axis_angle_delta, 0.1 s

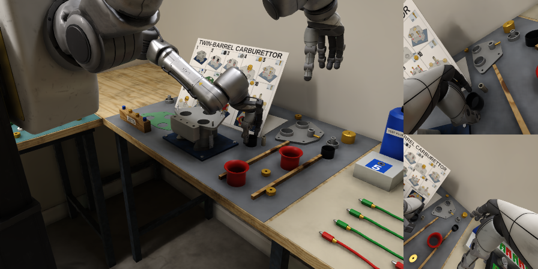R 502 -460 308, 0 0 -100, 100 0 0, 104, tips 9 -10 133, 25 112 135, 7 113 135, -11 113 131. L 578 -248 32, 0 0 -100, -100 -9 0, 31, tips 13 -18 134, 16 -83 135, 6 -47 80, -11 -43 72. Base. Camera -285 -764 537, 68 58 -45, 64 -77 -2

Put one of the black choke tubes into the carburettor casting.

right position: 0.0 0.0 0.0; rotation: -0.53 -0.84 -0.07 0.1
left position: -0.1 0.0 0.0; gripper: 2.9; thumb: 0.0 -0.2 0.0; index: 0.0 0.2 0.0; middle: 0.0 0.0 0.0; ring: 0.0 0.0 0.0
